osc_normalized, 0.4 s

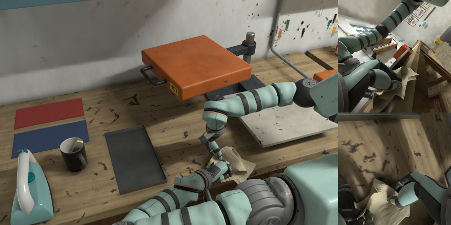R 417 153 28, -48 -29 -83, 84 13 -53, 2, tips 13 30 104, 18 45 105, 3 45 105. L 342 153 20, 26 -59 -77, -32 70 -64, 0, tips 12 -33 106, 19 -42 105, 3 -44 106. Camera -271 556 832, 75 -24 -61, -32 -95 -1

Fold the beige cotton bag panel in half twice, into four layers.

[0.000, 0.000, 0.000, 0.000, 0.000, 0.000, 1.00, 0.000, 0.000, 0.000, 0.000, 0.000, 0.000, 0.000, 0.000, 0.000, -0.007, 0.032, 0.017, 0.000, 0.000, 0.000, 1.00, 0.000, 0.000, 0.000, 0.000, 0.000, 0.000, 0.000, 0.000, 0.000]
